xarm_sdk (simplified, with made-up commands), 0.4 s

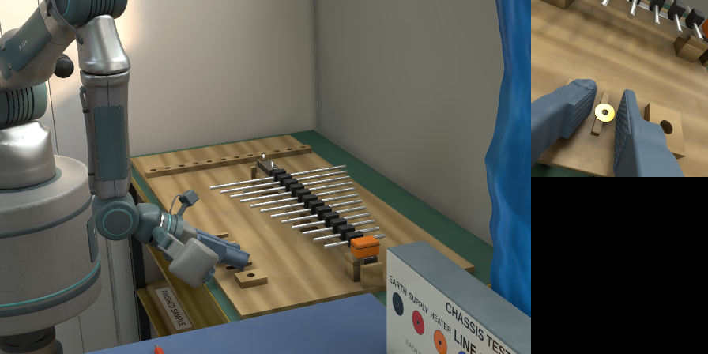R 422 -296 34, 86 7 -50, 13 -99 8, 24. Base. Camera 177 -1748 707, 19 92 -33, 97 -22 -5
arm.set_servo_cartesian([421.7, -296.1, 34.4, 170.7, -59.4, 15.4])
arm.set_gripper_position(226)
base.move(0.0, 0.0, 0.0)

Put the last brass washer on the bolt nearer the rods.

arm.set_servo_cartesian([426.9, -295.2, 29.9, 170.7, -59.4, 15.4])
base.move(0.1, 0.1, 0.0)
